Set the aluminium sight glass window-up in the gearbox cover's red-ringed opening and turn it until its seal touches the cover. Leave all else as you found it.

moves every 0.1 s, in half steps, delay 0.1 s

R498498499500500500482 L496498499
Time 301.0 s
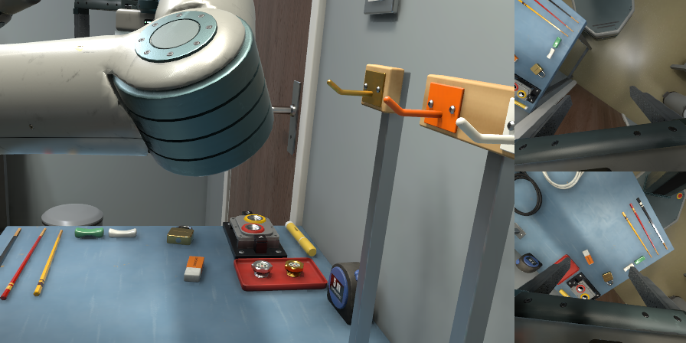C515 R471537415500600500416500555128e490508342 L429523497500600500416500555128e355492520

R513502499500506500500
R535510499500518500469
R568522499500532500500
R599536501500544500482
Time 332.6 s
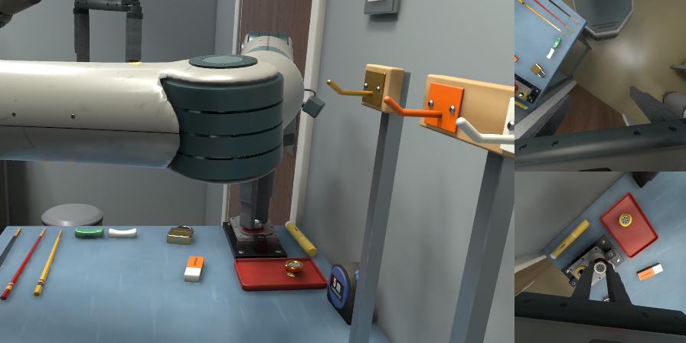C515 R505572442500600500434500425026e494514358 L429523497500600500416500555128e355492520

R496496499500570500500
R496496499500538500514
hold
hold
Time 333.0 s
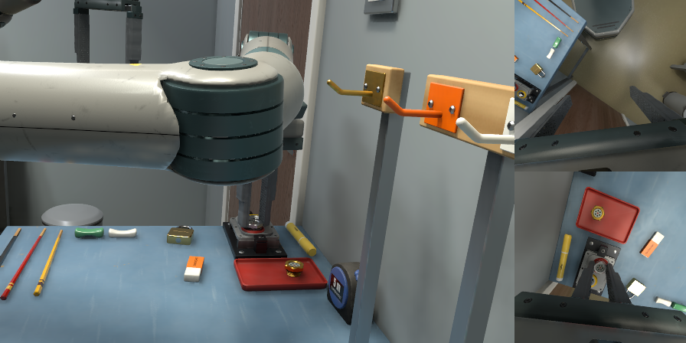C515 R505572442500600500407500462031e494515358 L429523497500600500416500555128e355492520

hold
hold
hold
R498498499500472500500e500494506
R498498499500442500500
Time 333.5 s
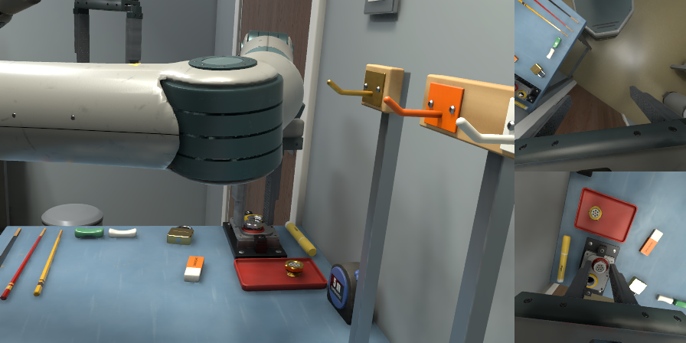C515 R505572442500600500407500464040e494515358 L429523497500600500416500555128e355492520

R498498499500404500500
R496498499500380500500
R496496499500362500500
R496496499500356500500
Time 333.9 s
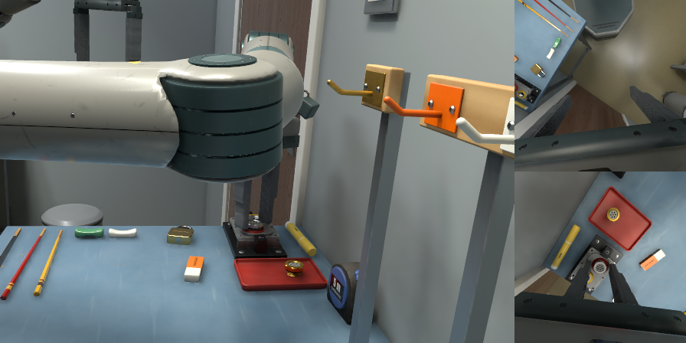C515 R505572442500600500430500429040e494514358 L429523497500600500416500555128e355492520

R498498499500352500500e501502504
R498498501500352500500
R498496501502352501500
R498496499502352501500e500500500
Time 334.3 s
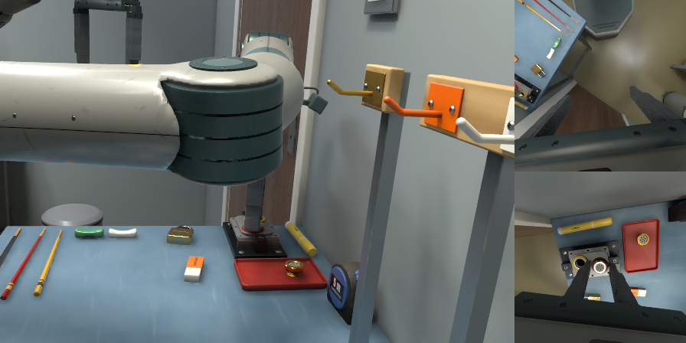C515 R505572442500600500502500400040e494515358 L429523497500600500416500555128e355492520

R498498499502352501500
R498498499500352500500
R498498499501350498500
R498498499501350498500e500498506
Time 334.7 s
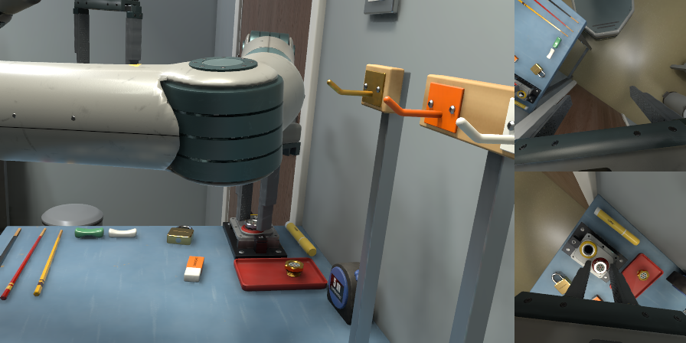C515 R505572442499600500574500433040e494515358 L429523497500600500416500555128e355492520

R496498499500350500500
R496496499500352500500
R496496499500352500500
R498496499500352500500
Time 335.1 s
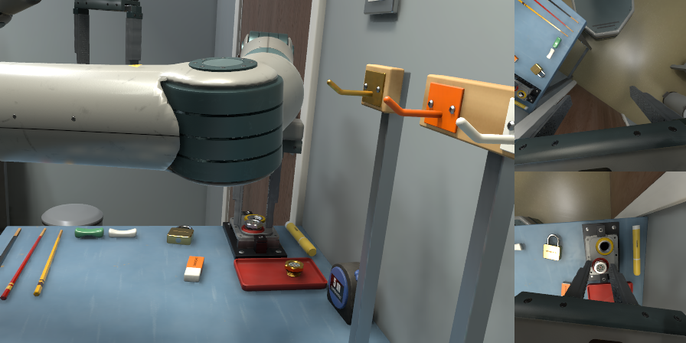C515 R505572442500600500600500510040e494515358 L429523497500600500416500555128e355492520

R498498499500352500500
R498498499500354500500e501502504
R496498499500370500500
R496496499500392500500
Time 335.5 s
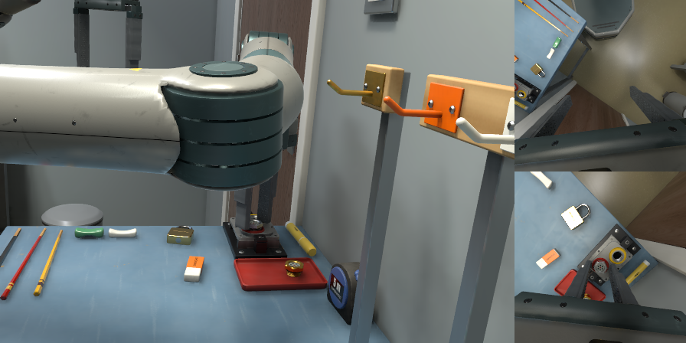C515 R505572442500600500569500572040e494516358 L429523497500600500416500555128e355492520

R496496499500428500500
R498498499
R498498499500484500500
R498498499500496500460
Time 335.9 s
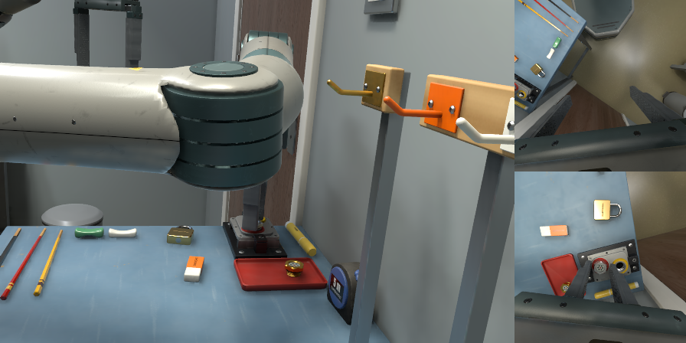C515 R505572442500600500518500598040e494516358 L429523497500600500416500555128e355492520

hold
R498498499500500500500
hold
R498498499500504500500
R498498499500528500500
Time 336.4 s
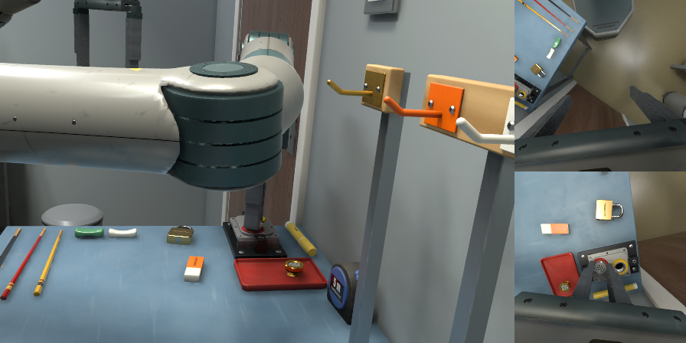C515 R505572442500600500516500599026e494516358 L429523497500600500416500555128e355492520

R498498499500556500500
R498498499500592500500e499492502
R498498499500618500500
R496498499500636500500
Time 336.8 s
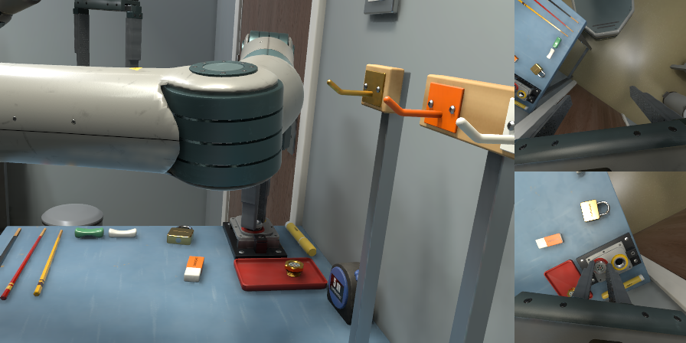C515 R505572442500600500547500588026e494516358 L429523497500600500416500555128e355492520

R496498499500644500500
R496498499500648500500
R496498499500648500500
R496498499500648500500e500494506
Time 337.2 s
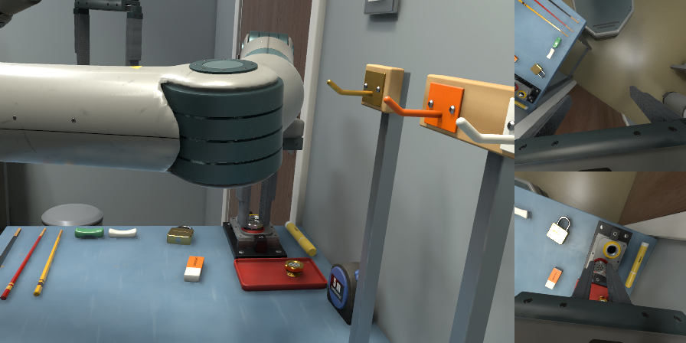C515 R505572442500600500596500529026e494515358 L429523497500600500416500555128e355492520

R496498499500648500500
R496498499499648502500
R496498499499648502500
R496498499499648502500
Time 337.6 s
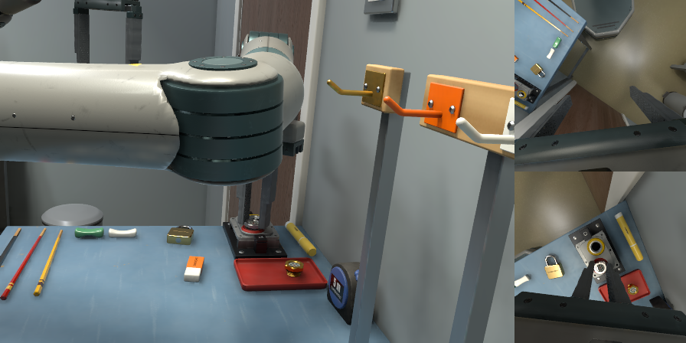C515 R505572442500600500587500450026e494515358 L429523497500600500416500555128e355492520

R496498499500648500500
R496498499500648500500e500494506
R496498499500648500500
R496498499500648500500
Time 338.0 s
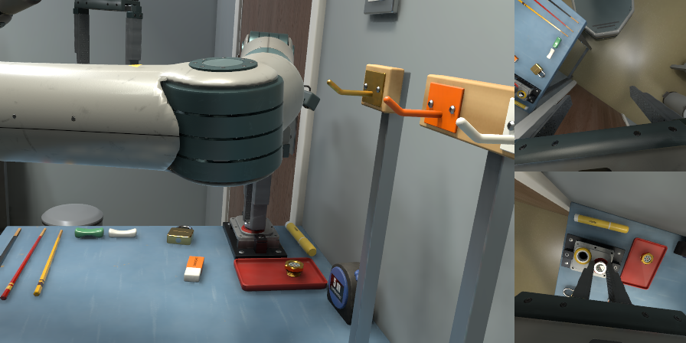C515 R505572442500600500533500405026e494515358 L429523497500600500416500555128e355492520

R496498499500648500500
R496498499500648500500
R496498499500644500500
R496498499500630500500
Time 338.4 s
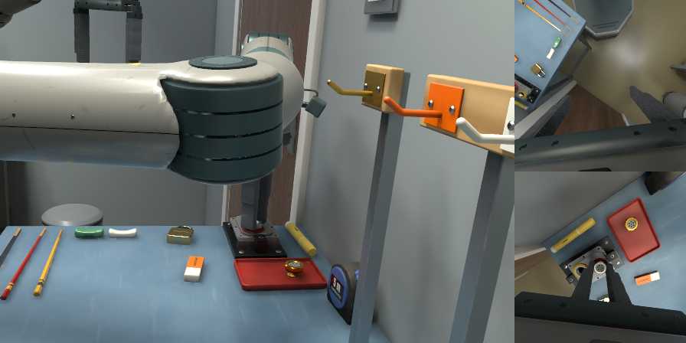C515 R505572442500600500445500417026e494515358 L429523497500600500416500555128e355492520

R496498499500608500500e500494506
R496498499500572500500
hold
hold
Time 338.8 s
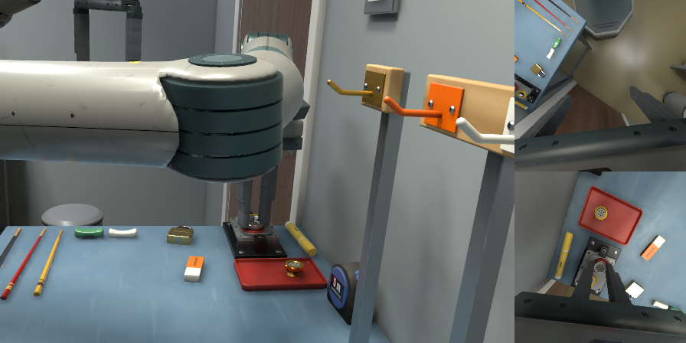C515 R505572442500600500409500458026e494514358 L429523497500600500416500555128e355492520

hold
hold
hold
R496496499500504500522
hold
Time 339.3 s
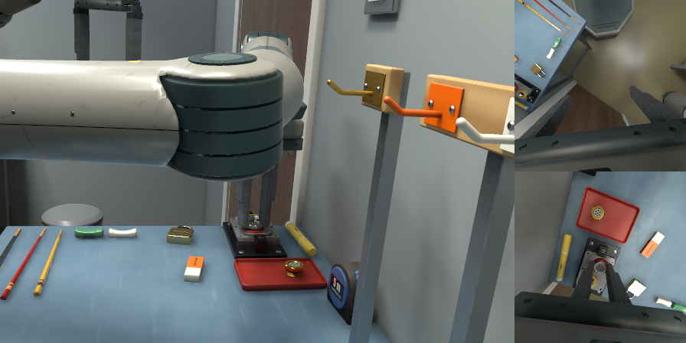C515 R505572442500600500408500461026e494514358 L429523497500600500416500555128e355492520

hold
hold
R498494499
R498480499
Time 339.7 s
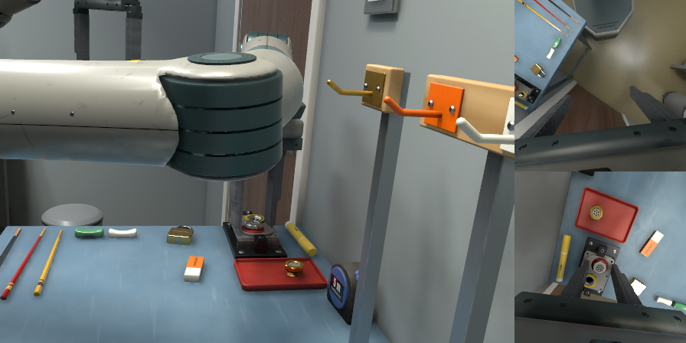C515 R505572442500600500407500462048e494514358 L429523497500600500416500555128e355492520

R496460499
R492434498
R486414496
R479400494
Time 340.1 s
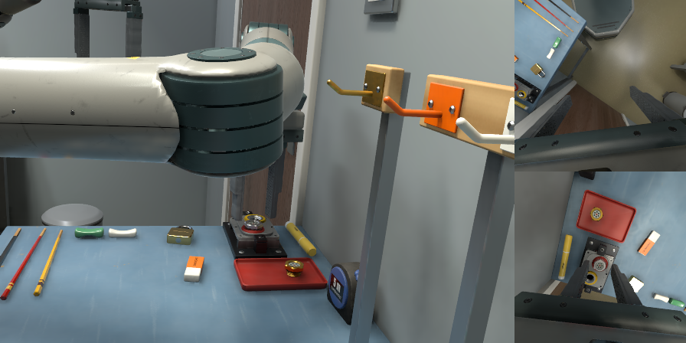C515 R505567441500600500407500462048e494513358 L429523497500600500416500555128e355492520

R473398493
R469412492
R471430492
R477456494
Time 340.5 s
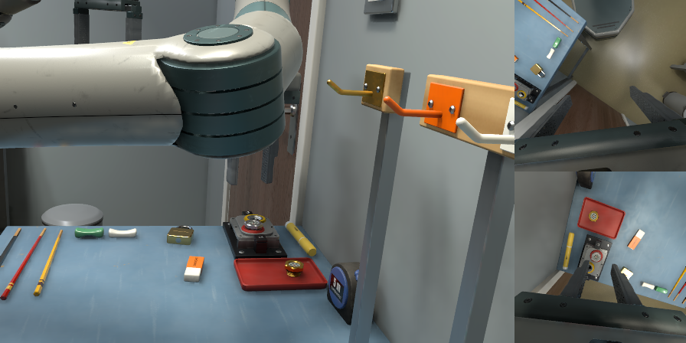C515 R501552441501600500407501462048e494508359 L429523497500600500416500555128e355492520

hold
hold
hold
hold
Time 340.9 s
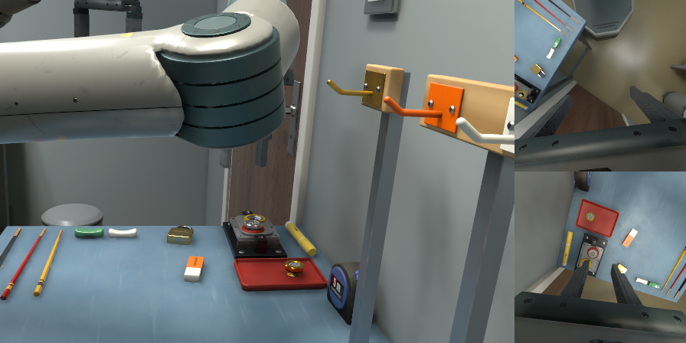C515 R499547440501600500407501462048e493506360 L429523497500600500416500555128e355492520

hold
hold
hold
hold
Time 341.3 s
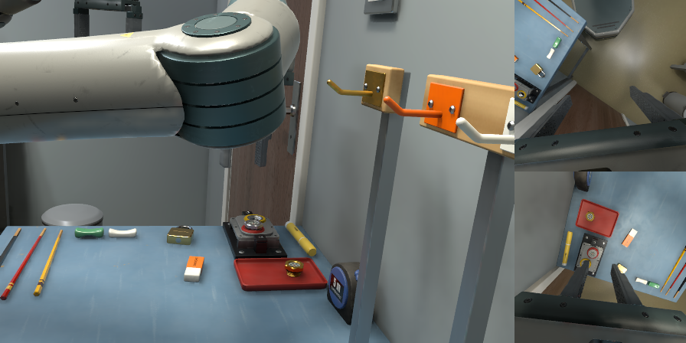C515 R499547440500600500407500462048e493506360 L429523497500600500416500555128e355492520

hold
hold
hold
hold
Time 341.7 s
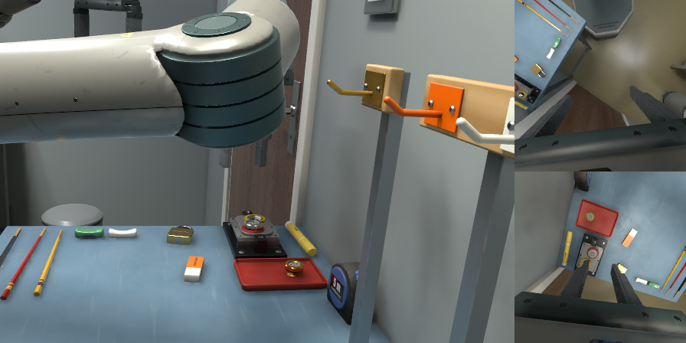C515 R499547440500600500407500462048e493506360 L429523497500600500416500555128e355492520

done
